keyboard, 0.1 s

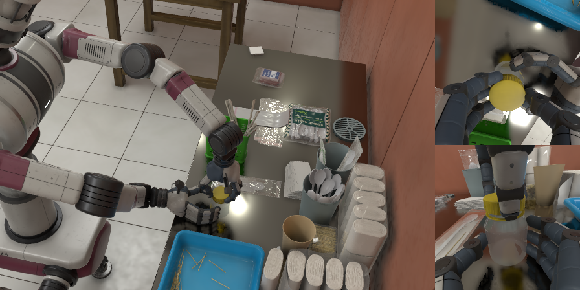R 52 1235 951, 99 10 -2, -2 0 -100, 49, tips 0 -35 144, 23 34 146, 0 32 147, -23 31 147. L 69 1177 947, 0 100 0, -100 0 -7, 44, tips 0 31 144, 23 -16 146, 0 -30 146, -23 -22 147. Camera 1272, 4 72 70, 100 -5 0

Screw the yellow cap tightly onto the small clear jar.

R> x15 L> e11 x15
